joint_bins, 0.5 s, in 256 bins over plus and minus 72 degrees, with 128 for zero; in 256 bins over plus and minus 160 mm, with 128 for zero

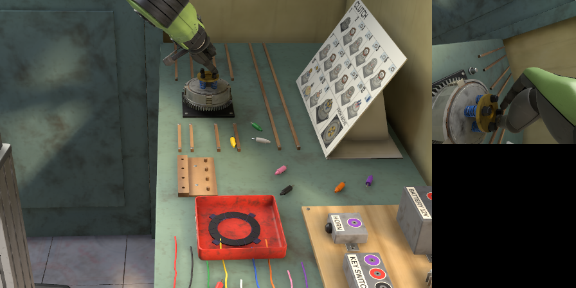R joints -29 54 88 -15 14, 381 -533 108, 25 -54 -80, 93 35 6, 4, tips 15 33 124, 15 61 125, 6 44 74, -10 40 66. Torso joints 918. Base. Camera -1148 -604 814, 85 3 -53, 5 -100 3

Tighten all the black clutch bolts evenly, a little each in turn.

137 121 134 96 140 0 130 148 120 132 108 120 128 128 123 128 128 124 128 128 128 128
